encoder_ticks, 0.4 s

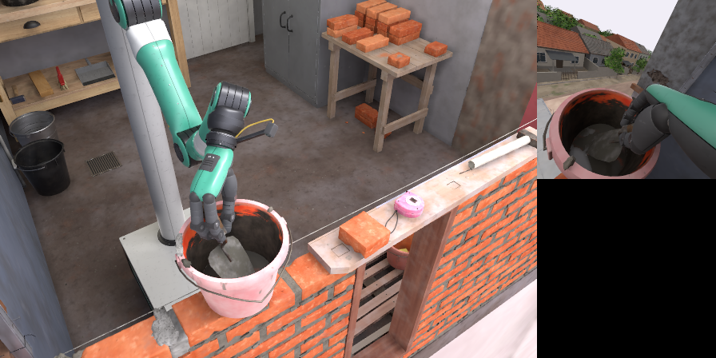R joints -1 34 109 -38 -103 45, 734 -106 228, 27 -8 -96, 45 -87 19, 10, tips 21 41 153, 30 74 155, 6 70 154. Camera 1339 -341 910, -65 38 -65, 53 85 -3
2035,2430,3288,1618,872,2555,10,21,41,153,30,74,155,6,70,154

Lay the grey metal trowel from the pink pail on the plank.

2014,2496,3230,1566,831,2427,0,23,55,149,29,64,151,6,67,152
